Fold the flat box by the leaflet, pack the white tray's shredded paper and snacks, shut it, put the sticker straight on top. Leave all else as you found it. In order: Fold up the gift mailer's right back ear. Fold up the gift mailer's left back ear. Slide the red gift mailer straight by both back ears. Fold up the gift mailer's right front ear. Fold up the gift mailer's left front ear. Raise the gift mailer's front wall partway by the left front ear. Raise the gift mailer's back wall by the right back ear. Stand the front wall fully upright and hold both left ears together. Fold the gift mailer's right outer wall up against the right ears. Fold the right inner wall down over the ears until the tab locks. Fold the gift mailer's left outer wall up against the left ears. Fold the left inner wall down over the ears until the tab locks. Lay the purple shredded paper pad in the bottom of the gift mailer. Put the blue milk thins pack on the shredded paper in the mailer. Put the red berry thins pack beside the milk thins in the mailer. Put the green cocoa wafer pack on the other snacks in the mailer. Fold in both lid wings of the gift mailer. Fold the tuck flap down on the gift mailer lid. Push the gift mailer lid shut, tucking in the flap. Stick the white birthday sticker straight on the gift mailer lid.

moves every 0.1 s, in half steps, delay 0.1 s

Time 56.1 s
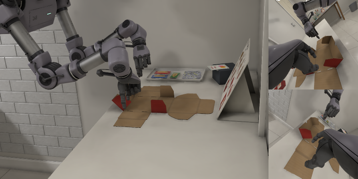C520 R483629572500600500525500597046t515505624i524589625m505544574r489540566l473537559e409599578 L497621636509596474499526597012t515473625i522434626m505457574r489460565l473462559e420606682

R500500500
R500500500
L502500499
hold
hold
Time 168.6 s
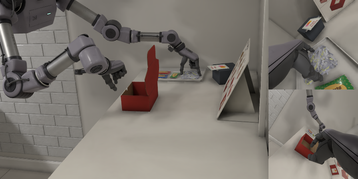C520 R473609567523592532523463590013t515527624i522566625m505544574r489540566l473538559e386597549 L564644698500600500404500529058t515504624i525404627m505457574r489460566l473462560e463579700

Li500503501
Lt501492501m500500497r500500497l500500497
Lt501495501i500505501m500500497r500500497
Li500506501m500500497l500500498
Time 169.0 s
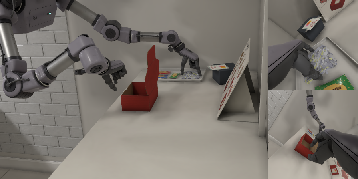C520 R473609567523592532523463590013t515527624i522566625m505544574r489540566l473538559e386597549 L564644698500600500404500529056t515502625i525403627m505456570r489460562l473462557e463579700

Lm500500497r500500497l500500498
L500494500t501493501i500503501m500500497r500499497l500500498
L500484500t501491501i500501500m500500497l500500498
L500470500m500500497r500499497l500499498
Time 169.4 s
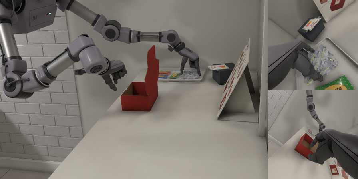C520 R473609567523592532523463590013t515527624i522566625m505544574r489540566l473538559e386597549 L564643698500600500404500529057t515504625i525405627m505456567r488459559l473462555e463579700

L500460500
L500450500t501493501i500503501m500499498r500499498l500499498
L500440500
L496438501
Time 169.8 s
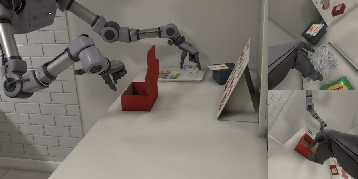C520 R473609567523592532523463590013t515527624i522566625m505544574r489540566l473538559e386597549 L564632698500600500404500529057t515502625i525404627m505456564r488458556l473461552e461581701

L485442503500498500500t501494501m500499499r500499500l500499499
L469452504500494500500
L453468502498492501500
L437480503498490501500
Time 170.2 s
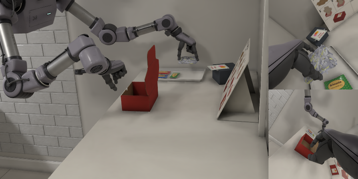C520 R473609567523592532523463590013t515527624i522566625m505544574r489540566l473538559e386597549 L558622698500600500403500526058t515502625i525403627m505455563r488457556l472460551e456587705

L425490507500488500500
L418498507500488500500
L416500508498488501500
L416500508499488503500
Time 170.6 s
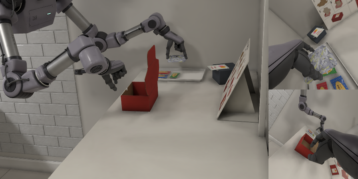C520 R473609567522592532523463590013t515527624i522566625m505544574r489540566l473538559e386597549 L544620699501600500402501518058t515502625i525403627m505455563r488457556l472460551e445595709

L416500508499486503500
L415498506500486500500
L413500507500486500500
L415500506499488503500
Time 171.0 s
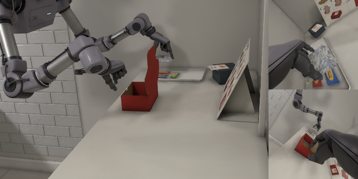C520 R473609567522592532523463590013t515527624i522566625m505544574r489540566l473538559e386597549 L523620701501600500400501506058t515502625i525403627m505455563r488457556l472460551e425604715

L417500505499488503500
L415498506499486503500
L415500506498486501500
L415500506500486500500
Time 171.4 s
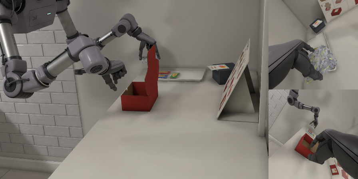C520 R473609567522592532523463590013t515527624i522566625m505544574r489540566l473538559e386597549 L505619703500600500400500496058t515502625i525403627m505455563r488457556l472460551e409607719

L418500507501488502500
L438498505501490502500
L471500503
hold
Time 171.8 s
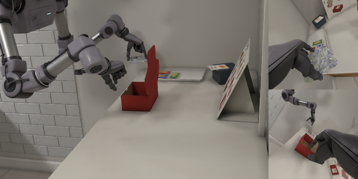C520 R473609567522592532523463590013t515527624i522566625m505544574r489540566l473538559e386597549 L492619704500600500401500490058t515502625i525403627m505455563r488457556l472460551e399608719

hold
hold
hold
B500499499
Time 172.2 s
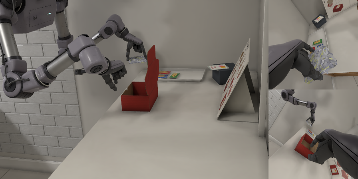C520 R473609567523592532523463590013t515527624i522566625m505544574r489540566l473538559e386597549 L492619704500600500401500490058t515502625i525403627m505455563r488457556l472460551e398608718

B500491491
L500500500 B500478477
B500462461
B499450449
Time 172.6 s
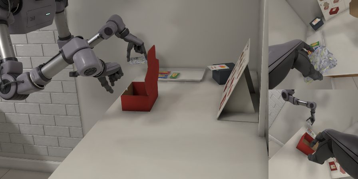C520 R468609558524592532527462589013t515527624i522566625m505544574r489540566l473538559e382598545 L494619694500600501400500494058t515502625i525403627m505455563r488457556l472460551e399608714

B498443442
B498441439
B498443441
B498448446
